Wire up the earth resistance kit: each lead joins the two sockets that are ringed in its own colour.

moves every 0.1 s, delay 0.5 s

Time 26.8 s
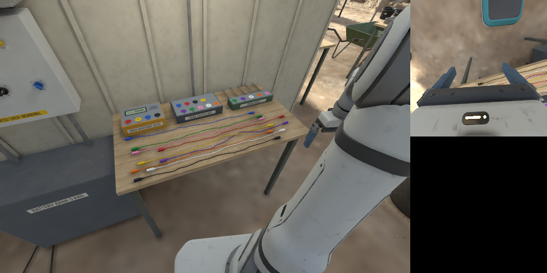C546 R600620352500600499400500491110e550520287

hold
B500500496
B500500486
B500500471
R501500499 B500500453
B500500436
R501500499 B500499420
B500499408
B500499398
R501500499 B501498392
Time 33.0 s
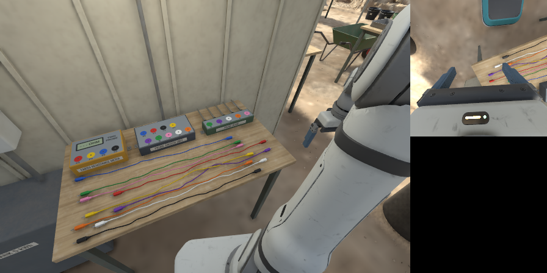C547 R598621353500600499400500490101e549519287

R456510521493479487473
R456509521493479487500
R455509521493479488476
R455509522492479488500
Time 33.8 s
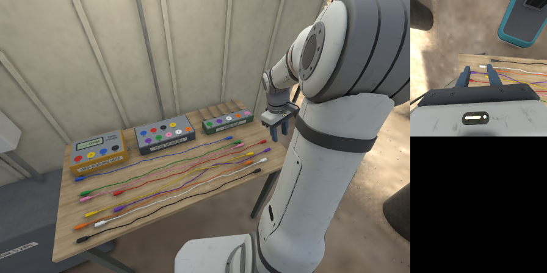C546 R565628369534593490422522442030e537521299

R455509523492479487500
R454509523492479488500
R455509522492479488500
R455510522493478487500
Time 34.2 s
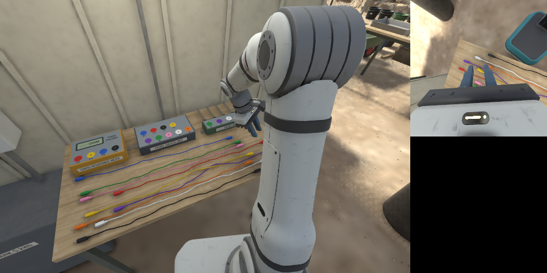C546 R547631379553584493448526419024e527526309

R455512522493478487500
R456517522493479487500
R460523521492479487500
R470533518492478488500
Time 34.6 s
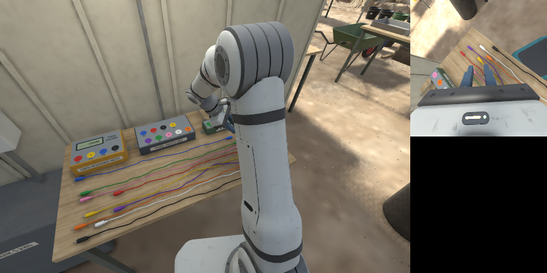C546 R528635388569573503480523405024e513534319

R481540513493479488500
R493543507495484490500
R500540504496489494500
R503528502498494497500
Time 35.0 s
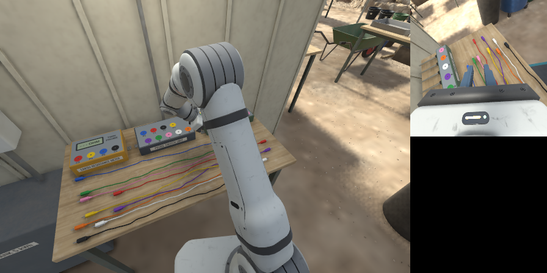C546 R510642398578559518513513402024e498545327

R503516500
R501507499
hold
hold
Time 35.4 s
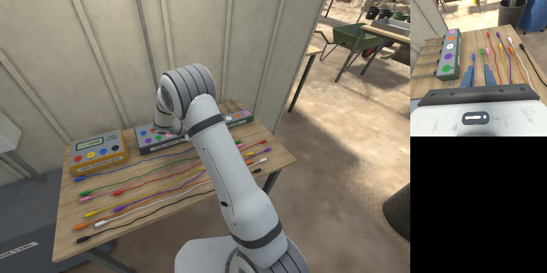C546 R505657401580551532536501407024e491554332

hold
hold
R508503505
R517507511
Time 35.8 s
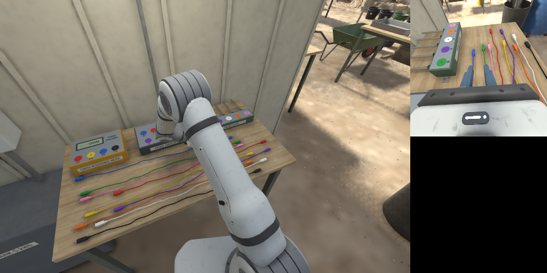C546 R506663402580550534539500408024e489559335

R529514519500501500500
R538518525500503500500
R542521527500503500500
R541520526500503501500
R535518522
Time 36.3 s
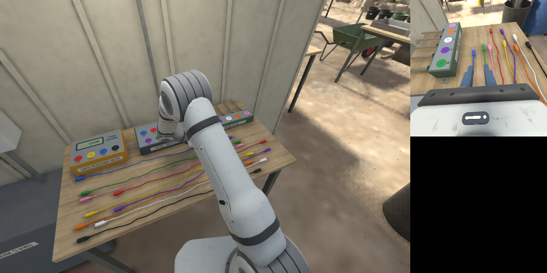C546 R509664404580550534539500408024e490560337

R528516518500501500500
R518516511
R511516506
R505513502
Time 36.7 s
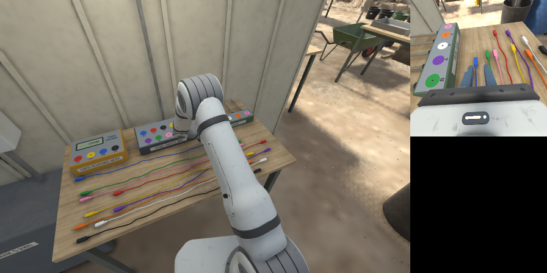C546 R525673414581550530535500406024e499568347

R503509501
hold
hold
R501503500500500500476
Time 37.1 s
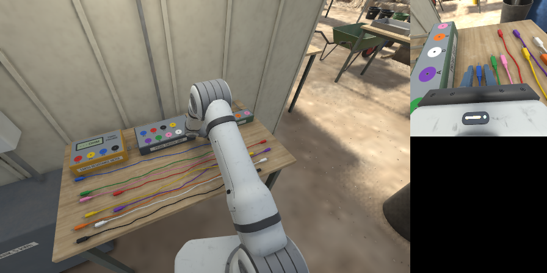C546 R534680420581550529534499406024e504574352

hold
hold
hold
hold
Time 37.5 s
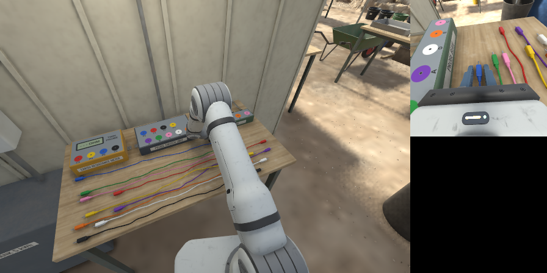C546 R534681420581550530534500406024e504576353

hold
R501502500
R501497500
R501490499500500501500
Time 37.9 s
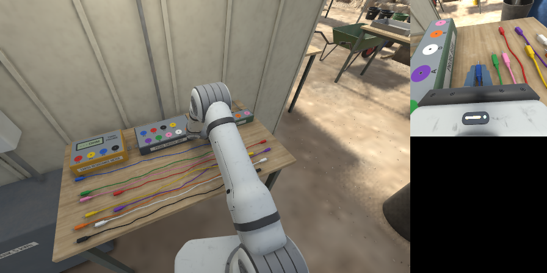C546 R534681420582549530534500406012e504576353

R501474498500500502500
R501460497499500503500
R502450497497500507500
R502447497495500511500
R499446497494500514500
R494447497494500516500
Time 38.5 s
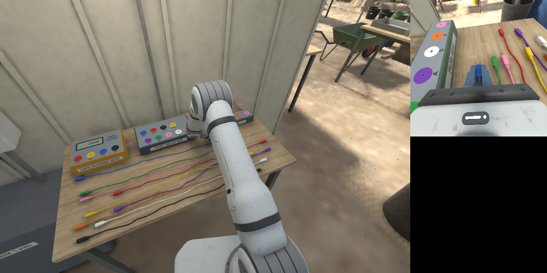C547 R535679420581550530534500406012e504574352

R482451497494500516500
R470457498494499516500
R455469499493499516500
R447481499493499517500
